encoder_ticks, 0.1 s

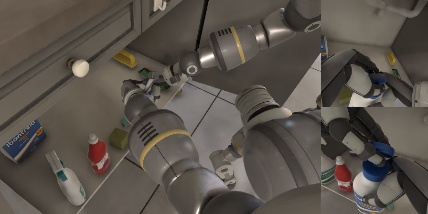R joints 9 15 12 102 31 -13 36, 479 -326 273, 37 40 -84, 74 -67 1, 39, tips 12 13 105, 18 64 105, 4 65 105, -10 66 102, -24 60 91. L joints 81 -7 -85 65 59 -22 38, 480 -330 352, -59 -58 -56, -76 64 13, 25, tips 13 -21 104, 17 -57 105, 3 -60 106, -11 -58 102, -23 -54 92. Torso joints 8. Camera 560 159 869, -17 -60 -78, -97 22 5
2155,2219,2183,3205,2401,1898,2461,39,12,13,105,18,64,105,4,65,105,-10,66,102,-24,60,91,2970,1965,1077,2791,2722,1795,2478,25,13,-21,104,17,-57,105,3,-60,106,-11,-58,102,-23,-54,92,8

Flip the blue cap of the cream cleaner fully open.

2154,2220,2184,3208,2403,1894,2463,24,19,56,87,17,44,100,3,53,102,-11,60,102,-24,61,91,2969,1955,1092,2779,2694,1805,2487,31,13,-16,104,17,-62,105,3,-62,105,-11,-63,102,-23,-61,93,8
